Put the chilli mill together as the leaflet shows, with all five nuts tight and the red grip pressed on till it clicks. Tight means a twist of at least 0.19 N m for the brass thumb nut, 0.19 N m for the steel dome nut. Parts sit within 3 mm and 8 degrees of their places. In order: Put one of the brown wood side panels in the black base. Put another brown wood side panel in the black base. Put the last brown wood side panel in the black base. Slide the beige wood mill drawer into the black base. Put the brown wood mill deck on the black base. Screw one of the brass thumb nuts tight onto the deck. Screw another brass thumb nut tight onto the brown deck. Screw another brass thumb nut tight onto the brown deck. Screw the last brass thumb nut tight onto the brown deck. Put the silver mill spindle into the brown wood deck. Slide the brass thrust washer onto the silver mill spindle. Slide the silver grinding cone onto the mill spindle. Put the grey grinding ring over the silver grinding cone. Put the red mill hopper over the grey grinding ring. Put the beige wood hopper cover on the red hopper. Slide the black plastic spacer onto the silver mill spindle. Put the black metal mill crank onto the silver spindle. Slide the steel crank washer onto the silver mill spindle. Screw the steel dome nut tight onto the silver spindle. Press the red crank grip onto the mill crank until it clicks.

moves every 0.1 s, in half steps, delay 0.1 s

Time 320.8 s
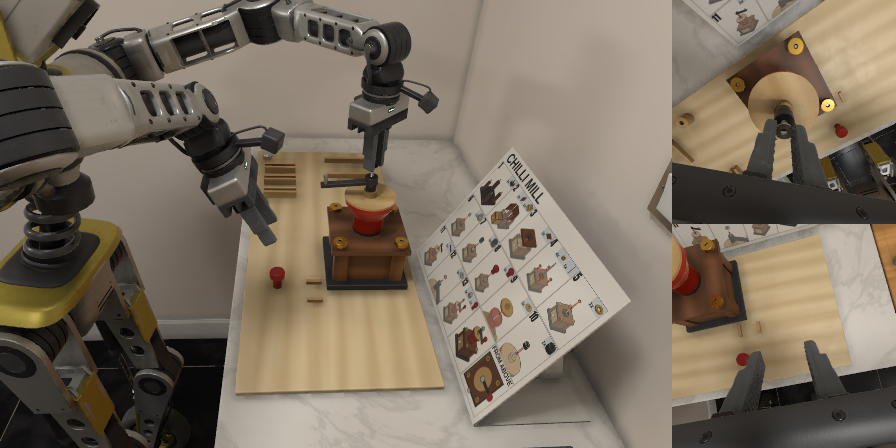C536 R483619409546588503508500400042e440546341 L524616457500600500435500424017e471565506

L500514500e498498501
L499512498
L500512500
hold
L500502500
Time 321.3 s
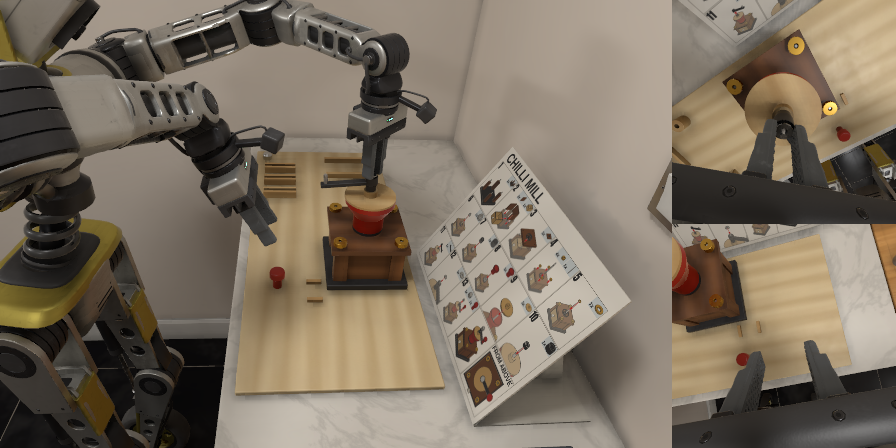C536 R483619409546588503508500400042e440546341 L524619457500600500435500424017e471566506

hold
hold
L500502500500500500525
hold
hold
hold
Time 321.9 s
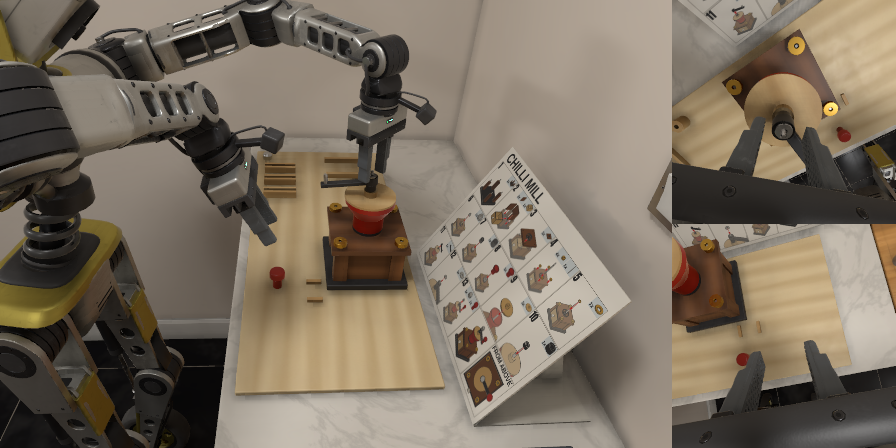C536 R483619409546588503508500400042e440546341 L524620457501600500435500424039e471566506

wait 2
L499490503500498500500
L496482506500494500500
L488480521500484500500
L476484540500474500500
L464496565500458500500
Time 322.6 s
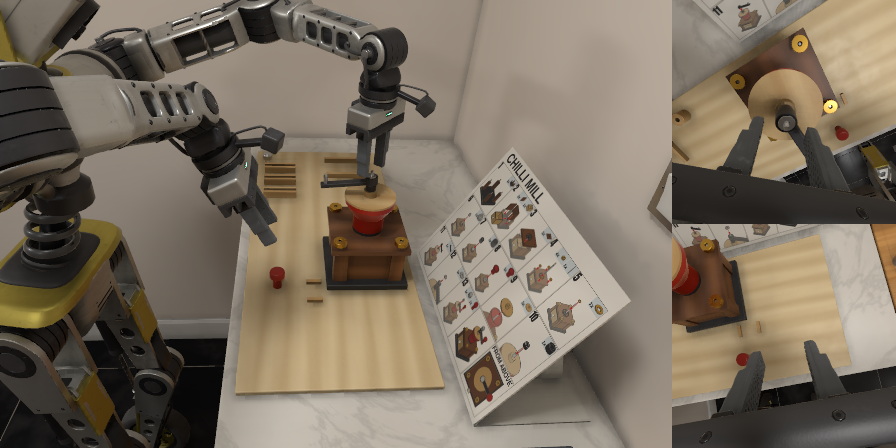C536 R483619409546588504508500400042e440546341 L523617459501600500440500420042e470564508

L455512583500444500500
L450528592500436500500
L447538595500434500500
L445542596499432503500
L443542597499432503500
